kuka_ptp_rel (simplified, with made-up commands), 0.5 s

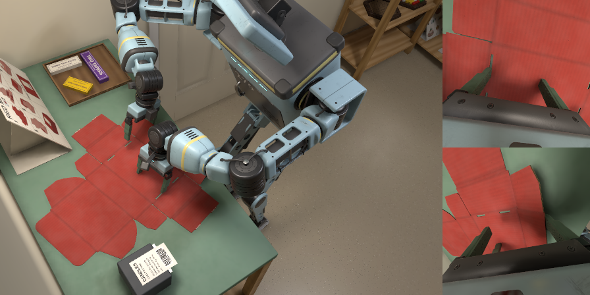R joints 115 48 -102 123 -111 74 -22, 456 -179 879, 25 6 -97, -95 -20 -26, 110. L joints 111 8 -103 88 -110 77 -84, 522 -8 837, 26 6 -96, 21 -98 0, 100. Torso joints 416. Base. Camera 934 648 2128, -43 -39 -81, -77 62 11

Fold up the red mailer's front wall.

R: PTP_REL {A1 1.97, A2 -6.44, A3 2.54, A4 -13.99, A5 8.89, A6 1.12, A7 -9.33}
R: GRIP(109.8)
L: PTP_REL {A1 -0.26, A2 -0.07, A3 -0.12, A4 -0.21, A5 -0.06, A6 -0.17, A7 -0.07}
L: GRIP(100.0)
SET_torso({t1 1.4})
